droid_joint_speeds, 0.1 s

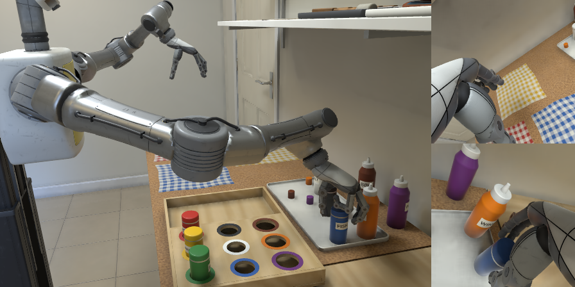R joints 59 52 -54 68 -140 77 -105, 763 -375 81, 0 0 -100, 71 -71 0, 58, tips 13 13 134, 25 88 135, 6 88 135, -11 44 71. L joints 55 79 -19 121 -103 95 -131, 513 291 373, 0 0 -100, -100 0 0, 104, tips 9 10 133, 25 -112 135, 7 -113 135, -11 -113 131. Torso joints 732. Base. Camera 256 -1116 568, 23 92 -32, 97 -26 -4

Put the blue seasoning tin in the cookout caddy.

[0.00, 0.00, 0.00, 0.00, 0.00, 0.00, 0.00, 0.50, 0.006, 0.024, 0.000, 0.000, -0.024, 0.000, 0.000, -0.024, 0.000, 0.000, 0.000, 0.000, 0.00, 0.00, 0.00, 0.00, 0.00, 0.00, 0.00, 0.00, 0.000, 0.000, 0.000, 0.000, 0.000, 0.000, 0.000, 0.000, 0.000, 0.000, 0.000, 0.000, 0.000, 0.000, 0.000, 0.00]
